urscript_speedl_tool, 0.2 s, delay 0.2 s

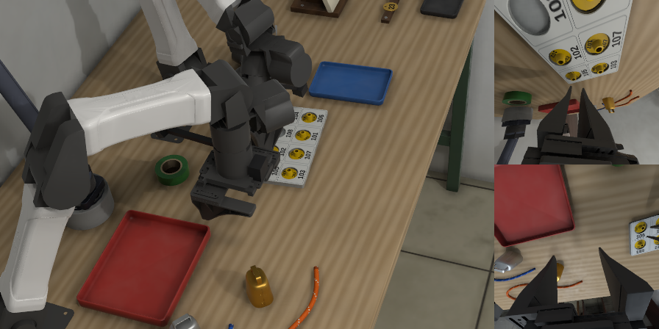R -169 976 895, -4 100 3, 38 -1 92, 75. L -93 1037 1048, -23 84 -50, 69 -22 -69, 18. Camera 1083, -8 71 70, 99 12 0

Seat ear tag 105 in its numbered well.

speedl(in_tool([0.000, 0.000, 0.000, 0.00, 0.00, 0.00]), a=5) # right
rq_move(0) # right
speedl(in_tool([0.093, -0.038, -0.115, -0.23, 0.13, -0.56]), a=5) # left
rq_move(1) # left
